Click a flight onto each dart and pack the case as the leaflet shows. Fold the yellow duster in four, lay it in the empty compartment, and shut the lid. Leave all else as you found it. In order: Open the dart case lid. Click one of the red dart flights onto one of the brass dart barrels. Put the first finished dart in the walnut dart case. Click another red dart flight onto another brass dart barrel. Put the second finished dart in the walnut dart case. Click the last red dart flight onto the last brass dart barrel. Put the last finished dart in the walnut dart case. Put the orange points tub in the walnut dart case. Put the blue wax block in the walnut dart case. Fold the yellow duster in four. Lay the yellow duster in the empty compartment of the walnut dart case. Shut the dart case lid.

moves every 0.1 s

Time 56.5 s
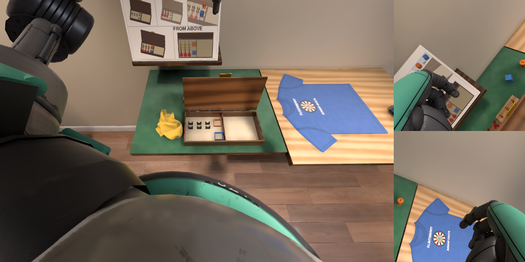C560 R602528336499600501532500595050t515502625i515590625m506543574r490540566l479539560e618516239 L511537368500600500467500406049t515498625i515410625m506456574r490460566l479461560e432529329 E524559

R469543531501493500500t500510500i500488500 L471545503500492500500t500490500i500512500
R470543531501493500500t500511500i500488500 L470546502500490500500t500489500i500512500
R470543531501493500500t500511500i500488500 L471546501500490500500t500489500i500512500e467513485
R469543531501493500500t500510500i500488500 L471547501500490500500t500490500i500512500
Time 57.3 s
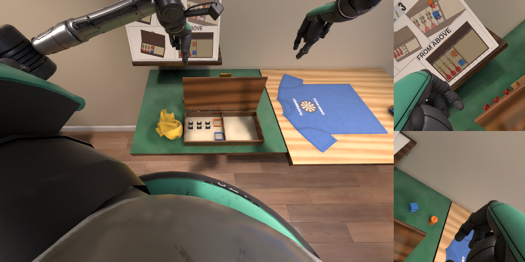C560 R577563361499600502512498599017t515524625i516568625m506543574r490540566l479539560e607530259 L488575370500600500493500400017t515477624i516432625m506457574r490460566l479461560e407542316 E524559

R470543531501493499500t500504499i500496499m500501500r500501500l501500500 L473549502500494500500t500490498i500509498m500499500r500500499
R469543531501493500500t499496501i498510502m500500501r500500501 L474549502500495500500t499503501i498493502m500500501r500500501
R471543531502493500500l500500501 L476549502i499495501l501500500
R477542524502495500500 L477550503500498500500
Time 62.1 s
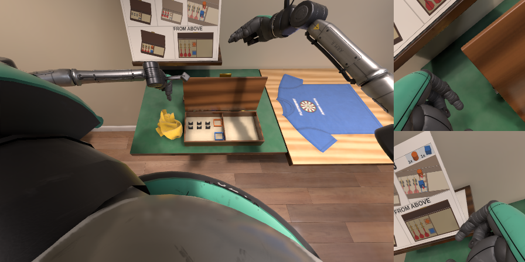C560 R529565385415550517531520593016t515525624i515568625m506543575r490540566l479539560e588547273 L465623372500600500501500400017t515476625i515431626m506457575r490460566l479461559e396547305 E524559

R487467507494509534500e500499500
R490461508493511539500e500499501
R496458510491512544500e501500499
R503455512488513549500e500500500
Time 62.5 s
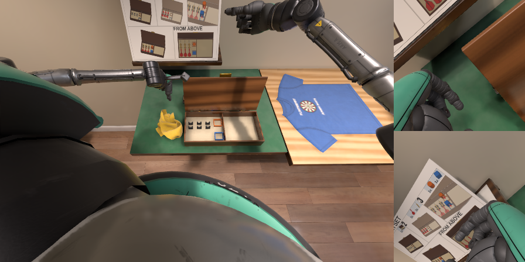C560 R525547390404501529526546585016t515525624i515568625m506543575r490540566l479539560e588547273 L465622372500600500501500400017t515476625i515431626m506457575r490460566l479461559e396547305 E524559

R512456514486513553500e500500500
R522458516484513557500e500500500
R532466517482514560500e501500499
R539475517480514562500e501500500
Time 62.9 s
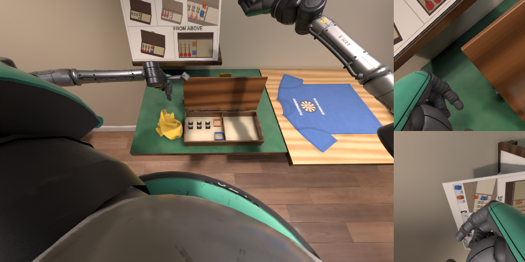C560 R535527398439442554490573568016t515525624i515568625m506543575r490540566l479539560e588546273 L465623372500600500501500400017t515476625i515431626m506457575r490460566l479461559e396547305 E524559

R544486517479513563500
R547500516479513563500
R546511513479513563500
R543523510479513562500
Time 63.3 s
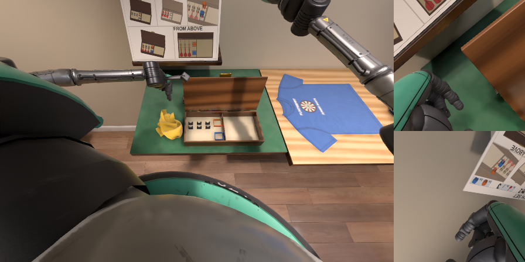C560 R558526405514440579438557554016t515525624i515568625m506543575r490540566l479539560e588545273 L465623372500600500501500400017t515476625i515431626m506457575r490460566l479461559e396547305 E524559

R537532505479513559500
R529539501480514556500
R521542497480514552500e499501500
R513542493481514548500e500499500
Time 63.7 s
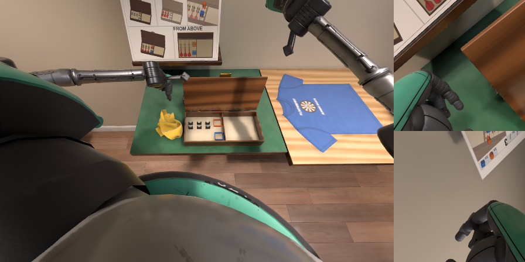C560 R573545406559499580420511559016t515525624i515568625m506543575r490540566l479539560e588546273 L465622372500600500501500400017t515476625i515431626m506457575r490460566l479461559e396547305 E524559

R508539490483514542500e501498500
R502536488484513537500e500499500
R499531488486511531500e500499500
R496525488488509526500e500499501
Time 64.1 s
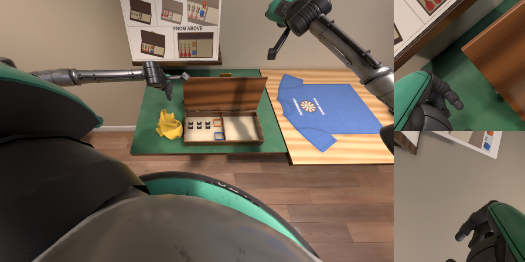C560 R575561401561546565433486573016t515525624i515568625m506543575r490540566l479539560e588546273 L465622372500600500501500400017t515476625i515431626m506457575r490460566l479461559e396547305 E524559

R496520490490508520500e500499500
R496513492493506514500e500499501
R497507496496503508500
R499502498498501503500
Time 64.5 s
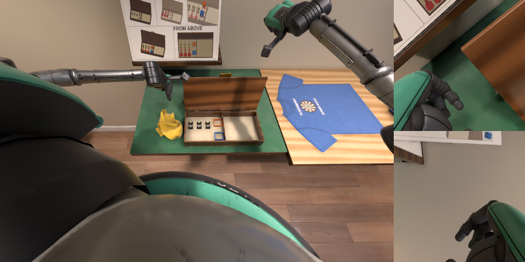C560 R573570397551569551446480582016t515525624i515568625m506543575r490540566l479539560e589545273 L465623372500600500501500400017t515476625i515431626m506457575r490460566l479461559e396547305 E524559

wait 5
R500499500
hold
hold
hold
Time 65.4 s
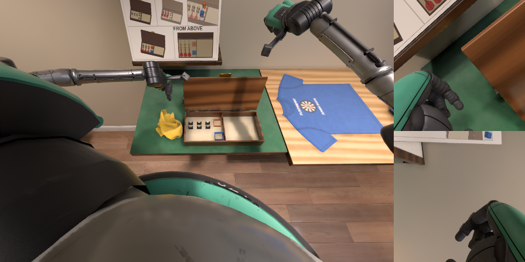C560 R572569397551570550446480582016t515525624i515568625m506543575r490540566l479539560e589545273 L465622372500600500501500400017t515476625i515431626m506457575r490460566l479461559e396547305 E524559

R497504496497504505500
R494509491494507511500
R491514487491510517500
R490517485489513521500
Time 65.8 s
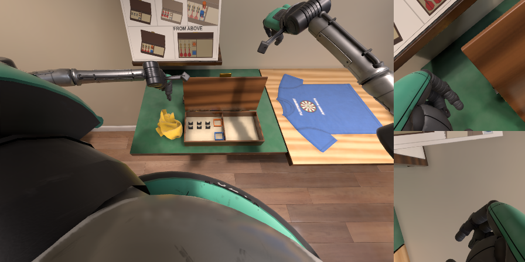C560 R571572394546578543454479587016t515525624i515568625m506543575r490540566l479539560e588547273 L465622372500600500501500400017t515476625i515431626m506457575r490460566l479461559e396547305 E524559

R489518484488514522500
R489519484488514522500
R488520483487514522500
R489521483488513522500
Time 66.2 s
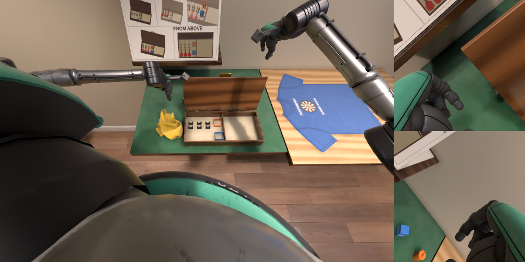C560 R564582385520596517483486598016t515525624i515568625m506543575r490540566l479539560e585550274 L465622372500600500501500400017t515476625i515431626m506457575r490460566l479461559e396547305 E524559

R492525484490512519500
R494529487492509514500
R496530490495505508500
R499529493e502510494
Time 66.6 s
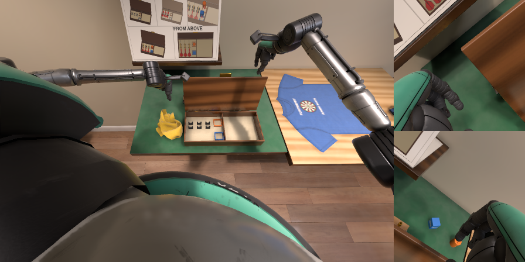C560 R560594379500600504498496600016t515525624i515568625m506543575r490540566l479539560e584556272 L465622372500600500501500400017t515476625i515431626m506457575r490460566l479461559e396547305 E524559

R500525496
R500520498
R500515498
R501509496502500500500
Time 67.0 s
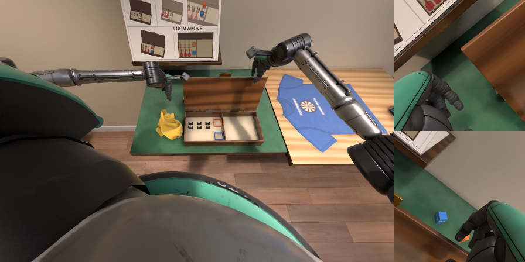C560 R560604377500600504498496600016t515525624i515568625m506543575r490540566l479539560e585560270 L465623372500600500501500400017t515476625i515431626m506457575r490460566l479461559e396547305 E524559

R501502487506500500500
R500497476511500501500
R501497465515500501500
R501500458517500501500i500499500 L502499500
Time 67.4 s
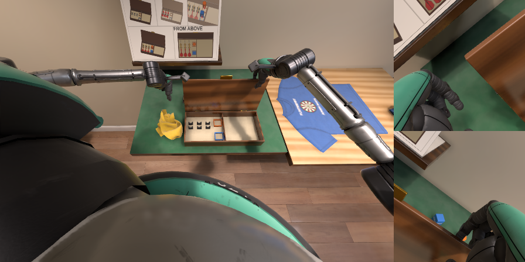C560 R561604369500598518499482598016t515525624i515569625m506543575r490540566l479539560e594567257 L465623372500600500501500400017t515476625i515431626m506457575r490460566l479461559e396547305 E524559

R500506454518500500500 L510499505
R500511453518500500500 L520500511
R500517455517499501500 L529501518
R500522457516499501500 L537501523
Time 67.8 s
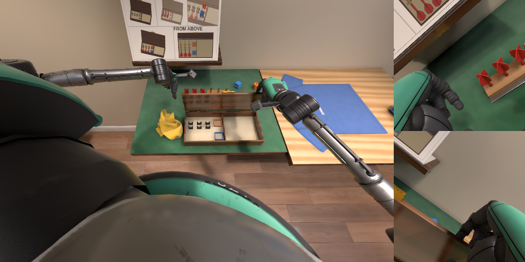C560 R561608351500590543499457590016t515525624i515568625m506543574r490540566l479539560e601577232 L473623377500600500501500400017t515476625i515431626m506457575r490460566l479461559e402552310 E524559

R500527461514500501500e493520444 L544501526e540517523
R501530466513500500500 L548501527e546514523
R501526475510500500500 L548501528
R500519483506500500500t501501500 L546502527
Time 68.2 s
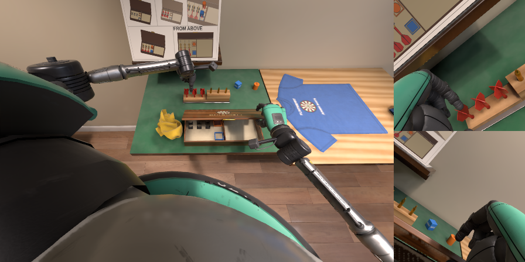C560 R561618336499580559499441580017t515524624i515568625m506543574r490540566l479539560e596585211 L492623388500600499501499400017t515476625i515431626m506457575r490460566l479461559e421558319 E524559

R500511492503500500500t501502500 L538508522
R500504497 L528515516501501500500
L515518509
Rt500503500 L504516503
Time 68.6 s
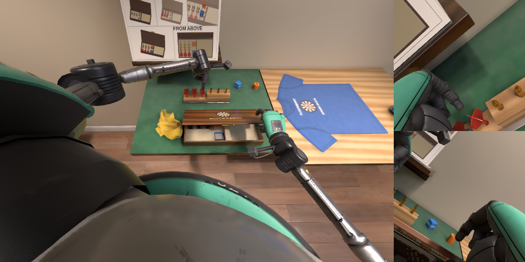C560 R561621334499579562499438579017t515524624i515568625m506543574r490540566l479539560e593587207 L505628396499600500500500400017t515476625i515431626m506457575r490460566l479461559e437562322 E524559

Rt500503500 L499511500
hold
hold
Rt500503500
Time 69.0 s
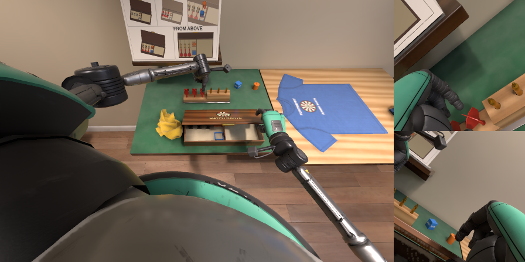C560 R561621334499579562499438579016t515525625i515568625m506543574r490540566l479539560e593587207 L505631396500600500501500400017t515476625i515431626m506457575r490460566l479461559e438563322 E524559

L500501501t500496500i500503500
L499507505t500494500i500505500
L498515507i500505500
Rt500502499 L498521505t500495500i500506500
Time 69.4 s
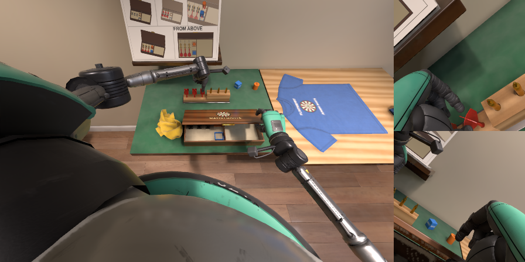C560 R561621334499579561499438579016t515525625i515568625m506543574r490540566l479539560e593587207 L504636398499600500501500400009t515470625i515436626m506457575r490460566l479461559e440564321 E524559

L499522502t500496500i500506500
L500517500t500495500i500506500
L500510500t500495500i501506500
Lt500495500i501506500
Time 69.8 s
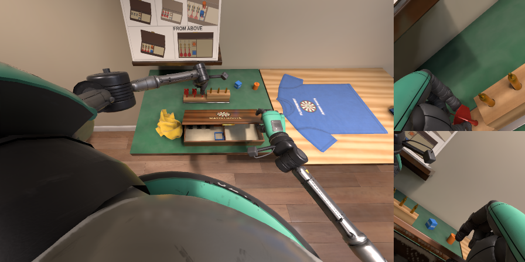C560 R561621334499579561499439579016t515525624i515568625m506543574r490540566l479539560e593587207 L504642398500600500501500400000t515465625i516443626m506457575r490460566l479461559e443567320 E524559

Lt500495500i501506500
Lt501495498i501506498
Lt502485494i503516493m500500497r500499498l500500499
L500498500t503475489i505525487r500500497l500500497
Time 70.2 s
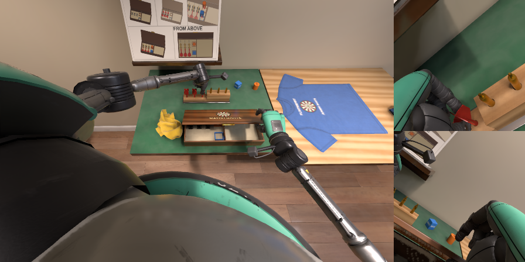C560 R561621334499579562499438579016t515525624i515568625m506543574r490540566l479539560e593587207 L504642398500600500501500400000t515463624i517446626m506457574r490460565l479461559e443567320 E524559

L500495500t503472487i505526486m500500497r500500497
L500486500m500500497r500500497l501500497e494492504
L501476500i505526487m500500497r500500497
L505464500t504474488m500500497r500500497l501499498
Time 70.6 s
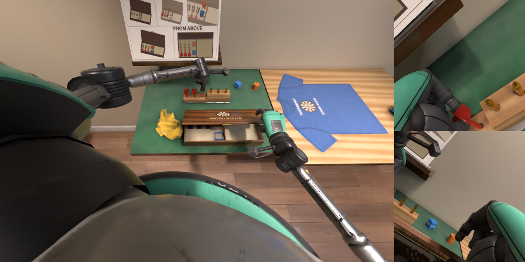C560 R561621334499579561499439579016t515525624i515568625m506543574r490540566l479539560e593587207 L505635398500600500501500400000t514461623i517447625m506456569r490460561l479461555e441564321 E524559

L509456500m500500497r500500497l500500498
L515455499500501500500
L518462499501500499500t507474489i505526486m500500497r500499497l500500498
L520480499503500499500
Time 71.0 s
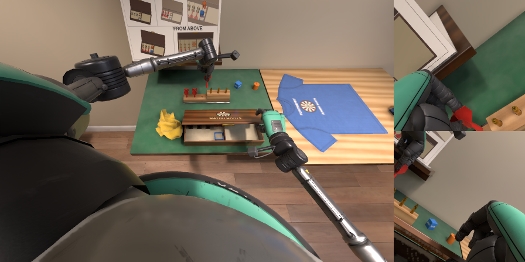C560 R561621334499579562499438579016t515525624i515568625m506543574r490540566l479539560e593587207 L511617398501600502500502400000t511460623i517447625m506456566r491460558l479460553e440559324 E524559

L519496500503500499500t510474489m500500497l500499499
L512503500
L504502500501500500500m500499498r499499499l500499499
hold
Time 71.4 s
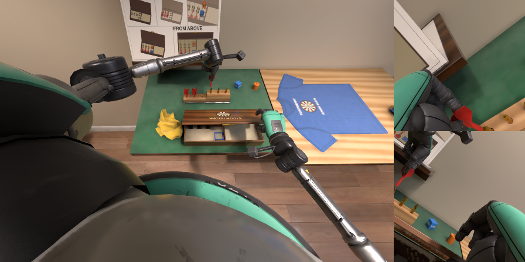C560 R561621334499579561499439579016t515525624i515568625m506543574r490540566l479539560e593587207 L516618398501600505500505400000t511460623i517447625m506456563r490459557l478459551e444560324 E524559

hold
Lt511474488r500498499l500499500
hold
hold
L499501500
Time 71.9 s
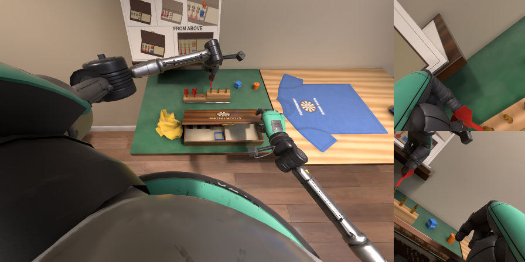C560 R561621334499579561499438579016t515525624i515568625m506543574r490540566l479539560e593587207 L516618398501600505500505400000t511460623i517447625m506455563r490457556l478458551e444560324 E524559

Lt512474488i505526487
hold
hold
L501500499503500500500
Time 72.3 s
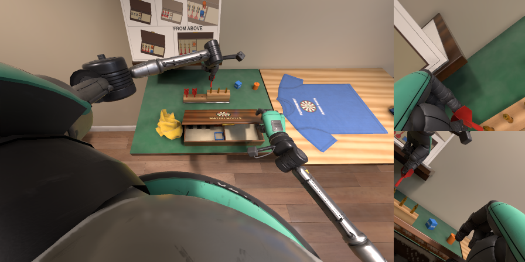C560 R561621334499579561499438579016t515525624i515568625m506543574r490540566l479539560e593587207 L515618398501600505500505400000t511460623i517447625m506455563r490457556l478458551e444560324 E524559

L502501499505500500500
L502502499505500501500t513474488
L502501499505500501500e499499500
hold
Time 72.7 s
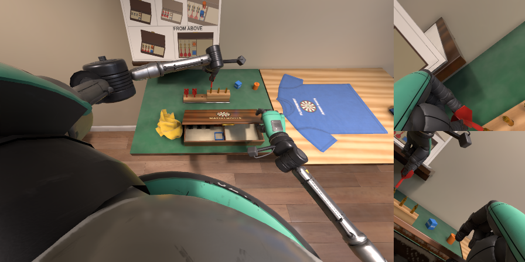C560 R561621334499579561499438579016t515525624i515568625m506543574r490540566l479539560e593587207 L516619398500599512500512401000t512460623i517447625m506455563r490457556l478458551e444560324 E524559

hold
Lt514473488i505525487
hold
hold
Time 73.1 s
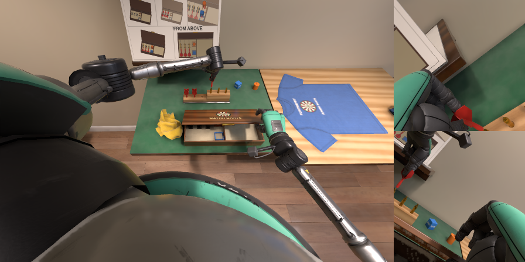C560 R561621334499579561499438579016t515525624i515568625m506543574r490540566l479539560e593587207 L516619398500599513500513401000t512461624i517447625m506455563r490457556l478458551e443560324 E524559

L499501500500500499500
L498502500500500498500t514472487i505526487
L498503500
Rt501501499 L499502500
